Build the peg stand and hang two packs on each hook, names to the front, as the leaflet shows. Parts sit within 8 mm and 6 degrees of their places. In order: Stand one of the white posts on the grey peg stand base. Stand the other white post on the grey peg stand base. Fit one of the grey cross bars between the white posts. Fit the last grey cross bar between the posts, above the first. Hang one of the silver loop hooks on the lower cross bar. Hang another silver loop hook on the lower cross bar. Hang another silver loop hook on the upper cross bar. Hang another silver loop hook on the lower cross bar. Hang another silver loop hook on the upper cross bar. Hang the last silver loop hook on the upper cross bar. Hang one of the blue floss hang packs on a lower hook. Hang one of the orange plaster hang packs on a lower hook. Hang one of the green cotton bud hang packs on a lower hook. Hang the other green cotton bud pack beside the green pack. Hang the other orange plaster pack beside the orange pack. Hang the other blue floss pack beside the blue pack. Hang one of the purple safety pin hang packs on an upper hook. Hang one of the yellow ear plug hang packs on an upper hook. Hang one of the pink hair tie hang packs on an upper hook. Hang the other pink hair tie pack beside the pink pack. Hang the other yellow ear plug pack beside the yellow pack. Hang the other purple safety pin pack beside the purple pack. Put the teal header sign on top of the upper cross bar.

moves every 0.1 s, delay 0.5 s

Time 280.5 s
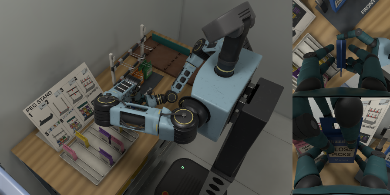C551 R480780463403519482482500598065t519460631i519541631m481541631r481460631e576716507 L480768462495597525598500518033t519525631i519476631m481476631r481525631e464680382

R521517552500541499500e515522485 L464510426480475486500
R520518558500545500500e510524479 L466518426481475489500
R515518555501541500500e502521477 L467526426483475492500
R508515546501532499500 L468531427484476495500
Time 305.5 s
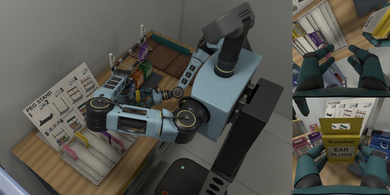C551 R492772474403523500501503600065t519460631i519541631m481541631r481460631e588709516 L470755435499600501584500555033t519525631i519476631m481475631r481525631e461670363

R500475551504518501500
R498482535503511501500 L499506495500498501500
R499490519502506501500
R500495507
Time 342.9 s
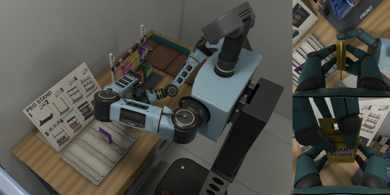C551 R481773465405521478478500597066t519459631i519541631m481541631r481459631e581712512 L480764464494597525597500523017t519517631i519483631m481484631r481517631e464676384

hold
hold
Lt500497499i500504499m500506498r500495499
Lt500501500i500501500m500501500r500501500
Lt500502500i500498500m500498500r500502500
Lt500504500i500496500m500496500r500504500
Lt500507500i500493500m500492500r500506500
hold
Lt500503500
Lm500498500
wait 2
L501492499
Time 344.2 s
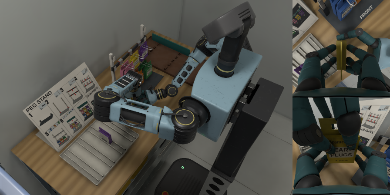C551 R481773465405521478478500597065t519459631i519540631m481541631r481460631e581712512 L480764464494597525597500523028t519523631i519478631m481478632r481522631e464676384

L500478499
L498461497500499499500
L496445492499496497500
R505498503501502500500 L486449479495489493500
R512497511501506500500e509496505 L472467462491478487500
R522492523501513499500e520494509 L459494449488471485500
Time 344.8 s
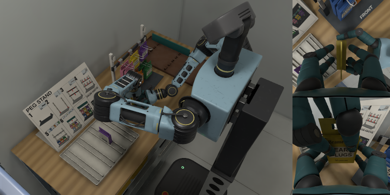C551 R481773465405521478478500597065t519459631i519540631m481541631r481460631e581712512 L480763464494597525597500523033t519524631i519475631m481475632r481525632e464675384

R531486535501521499500e530492512 L452516443487468486500
R537480543501528498500e536491512 L451531443488470490500
R540477549501532499500e536491510 L452541447489473495500
R537476554500534500500 L454548452490476500500
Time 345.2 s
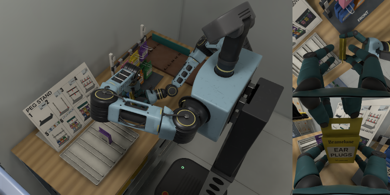C551 R481773465405521478478500598065t519459631i519540631m481541631r481460631e581712512 L479749462496597524596497527033t519524631i519475631m481475632r481525632e463669379

R532475558500534501500 L455553456491480503500
R524476560500533502500 L461551463493484505500
R515476562500530503500 L469544472495488505500
R507479556500524503500e505492504 L479531481e501511504
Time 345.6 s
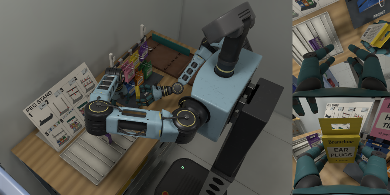C551 R491768477403523502502499600064t519459631i519540631m481541631r481460631e592709517 L462752442506599510578489561033t519524631i519475631m481475632r481525632e461672364

R501483546500517503500e500492504 L489517490499496503500
R499488532500511502500
hold
hold
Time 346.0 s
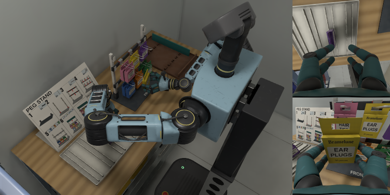C551 R501761494409523533534499594064t519460631i519540631m481541631r481460631e600707518 L449767430504600502564496576033t519524631i519475631m481475632r481525632e461677361

hold
R500499500
hold
R500500500 L501501500
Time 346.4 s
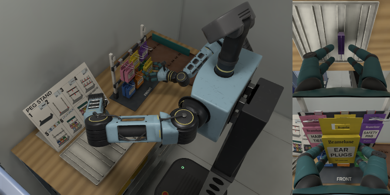C551 R502755511418521553554501584064t519460631i519540631m481541631r481460631e601704519 L444775425501600500559500581033t519524631i519475631m481475632r481525632e461680362

R495500504501500500500 L501510500
R489500508502500500500 L501520500
R485500512 L500528499
R484501512 L500531499500500500500
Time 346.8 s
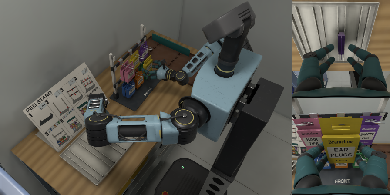C551 R502755513419520555556501583064t519460631i519540631m481541631r481460631e601704519 L444775425500600500559500581033t519524631i519475631m481475632r481525632e461679362

R483502512 L501530499
R482503511 L501527499
R480503513 L501518499
R479503513
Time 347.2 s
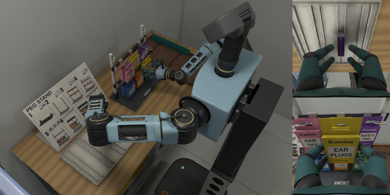C551 R499755515419519555556500583064t519460631i519540631m481541631r481460631e599704519 L444780425500600500559500581033t519524631i519475631m481475632r481525632e461682364

R485501510 L501503499
hold
hold
hold
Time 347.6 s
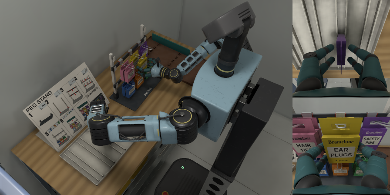C551 R492756520419519555556499583064t519460631i519540631m481541631r481460631e595705519 L444790425500600500559500581033t519524631i519475631m481475632r481525632e462688367

hold
hold
Rt500503500i500495500m500495500r500505500 Lt500495500i500505500m500506500r500494500
Rt501500500i500501500m500500501r500501500
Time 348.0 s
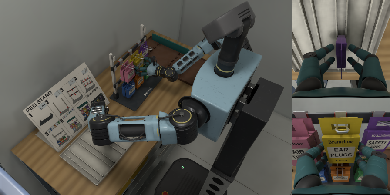C551 R488757522419519555556499583064t519460631i519540631m481541631r481460631e593706518 L444791425500600500559500581033t519524631i519475631m481475632r481525632e462688367

Rt500498500i500502500m500502500r500498500 Lt500495500i500505500m500506500r500494500
Rt500496500i500504500m500504500r500496500 Lt500495500i500505500m500506500r500494500
Rt500495500i500504500m500504500r500495500 Lt500495500i500505500m500506500r500494500
Lt500495500i500505500m500506500r500494500
Rt500498500 Lt500498499i500504499m500505498r500496498
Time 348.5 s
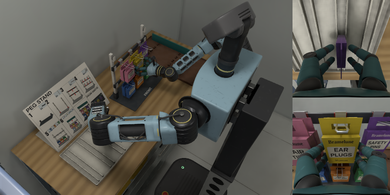C551 R488757522419519555556499583065t519459631i519541631m481541631r481459631e593706518 L444791425500600500559500581029t519522631i519477631m481477632r481522632e462688367

Lt500496498i500509497m500510496r500491496
Lt500494497i500511496m500512495r500488495
hold
Lr500489496
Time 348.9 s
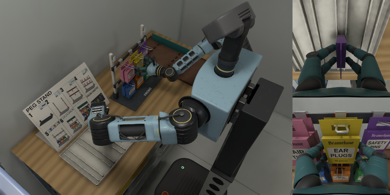C551 R488756522419519555556499583074t519455631i519545631m481545631r481455631e593706518 L444791425500600500559500581019t519517631i519482632m481482632r481517632e462688367

hold
R507500495e500498501
R517500488e506498502
R527501476500498500500e513499501
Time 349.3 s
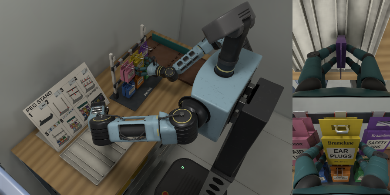C551 R488757522419519555556499583076t519454631i519546631m481546632r481454631e593706518 L444791425500600500559500581017t519516631i519483631m481483632r481517631e462688367

R533504462500494500500e517501500
R530509446501487499500
R524515433501479498500
R514519424501472498500 L501494499
R507521421501468498500e497507496 L500485499
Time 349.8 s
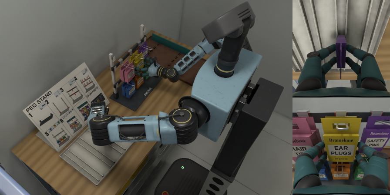C551 R493757519419520555556499583076t519454631i519546631m481546632r481454631e595705519 L444791425500600500559500581017t519516631i519483631m481483632r481517631e462689367

R499523420500465499500e488509495 L500473500
R492525421499464500500e479511493 L500461499
R487524430498467501500e474512492 L501449500
R484521444498473501500 L501437500
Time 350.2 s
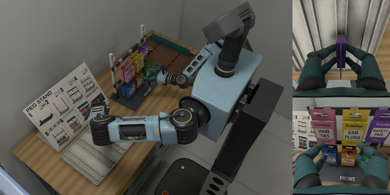C551 R500760503412521542542498591076t519454631i519546631m481546632r481454631e599706518 L444791425500600500559500581017t519516631i519483631m481483632r481517631e462689367

R486515463498481500500 L507433506500503499500
R491508480 L518436516499510499500
L532451530499518499500e500478516
L544470542499526500500e501487533
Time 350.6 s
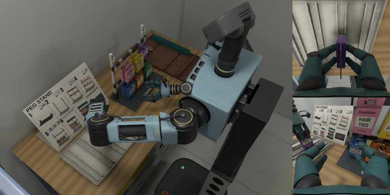C551 R499769473402521502502498600076t519454631i519546631m481546631r481454631e594710516 L444779425500600500559500581017t519516631i519483631m481483632r481517631e461682363

L552490550499532500500e503496545
L555503553499535500500e507504554
L555511553500535499500e510509555
L554515551500534499500
